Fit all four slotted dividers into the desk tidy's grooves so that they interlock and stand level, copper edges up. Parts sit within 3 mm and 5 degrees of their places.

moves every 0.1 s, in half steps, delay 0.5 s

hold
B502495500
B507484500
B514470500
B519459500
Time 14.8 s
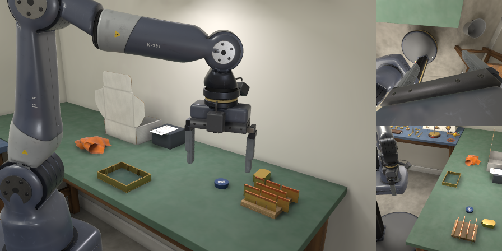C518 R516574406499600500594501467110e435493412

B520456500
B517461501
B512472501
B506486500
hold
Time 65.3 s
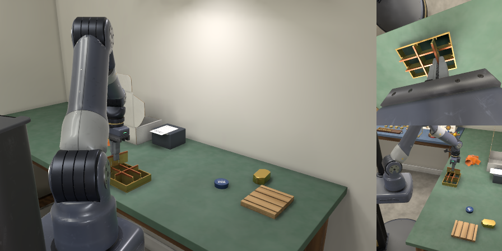C518 R433629533495600494423500564003e439513474

R503500501
R502502499502500499500
R502504499505500496500
R502506499507500495500
R501510497507500495500
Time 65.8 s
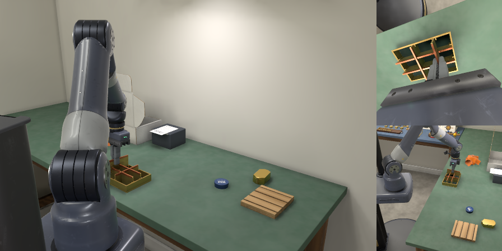C518 R434633533495600494423500564003e439515477

R501514497507500495500
R501516497505500496500
R501514497
R502512499
R502508499
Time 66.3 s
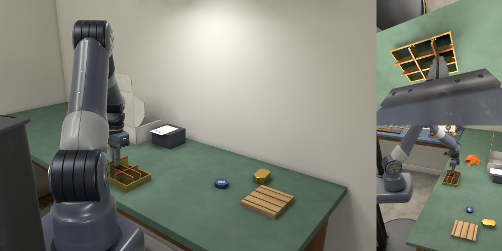C518 R433635533498600497423500564003e438515477

R502504499
R502502499
hold
hold
R502500499502500499517
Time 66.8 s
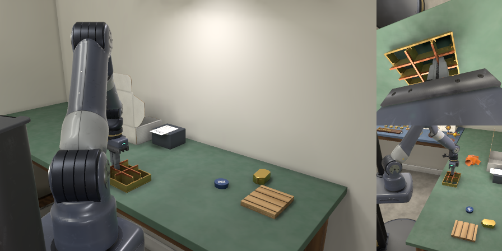C518 R433639533500600499423501564003e437516478

hold
R501500497500500500500
hold
hold
hold
hold
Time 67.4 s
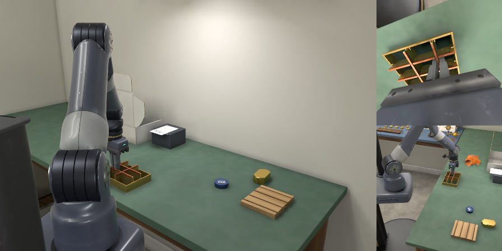C518 R434640533500600500423500564010e437516478

hold
R501484497
R501468497
R501448497
R501432497
R501426497
R501432497
R501448497
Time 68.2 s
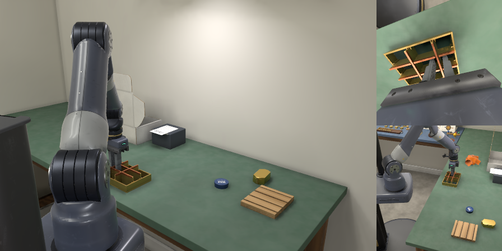C518 R433638533500600499423501564020e437516478

R501466497
hold
R501496497
hold
hold
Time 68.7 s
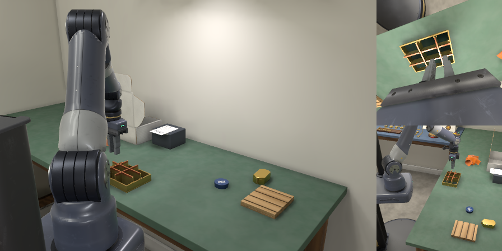C518 R433620533500600499423501564020e438507467

hold
hold
hold
hold
hold
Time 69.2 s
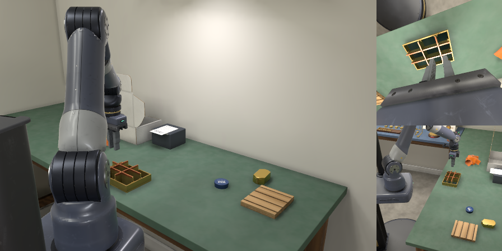C518 R433618533500600499423501564020e438507466

hold
hold
hold
hold
hold
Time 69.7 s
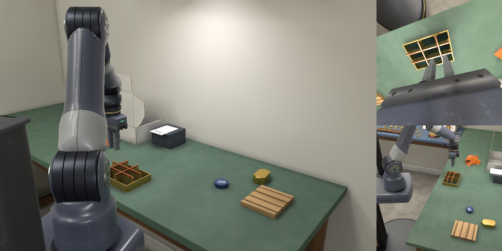C518 R433618533500600499423501564020e438507466

done
